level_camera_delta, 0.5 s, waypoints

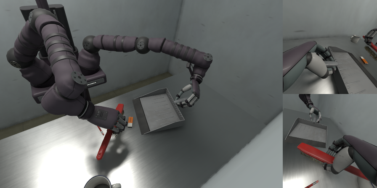R -92 507 360, 12 96 26, 99 -9 -12, 30, tips 16 19 140, 21 64 140, 4 63 140, -13 63 136, -27 62 121. L 226 543 539, -71 65 -27, -28 9 96, 16, tips 15 -27 139, 21 -58 140, 3 -57 140, -12 -52 135, -28 -53 120. Camera 608, 3 68 73, 100 -5 0

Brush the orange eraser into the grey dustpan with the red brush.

R507510544500460498485t500532491i499482494m500492497r501496499l500499500 L500500500500500500485t502471490i499518492m501513494r500499500l500500500
